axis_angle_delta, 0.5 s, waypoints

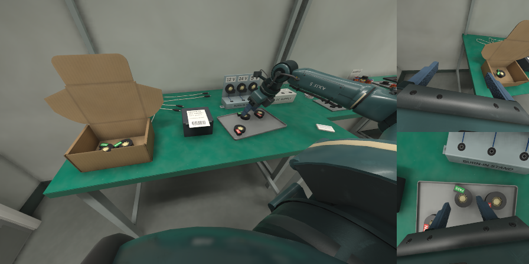R 438 -517 49, 40 4 -92, 8 -100 0, 61. L 545 341 232, 72 -48 -50, -56 -83 -1, 110. Base. Head -31 40. Camera 102 -43 371, 66 -39 -65, -51 -86 0

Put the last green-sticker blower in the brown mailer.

right position: 1.1 0.1 -2.7; rotation: -0.42 -0.88 -0.23 0.1
left position: 0.0 0.0 0.0
base: 0.0 0.0 0.0
head: 0.1 0.0
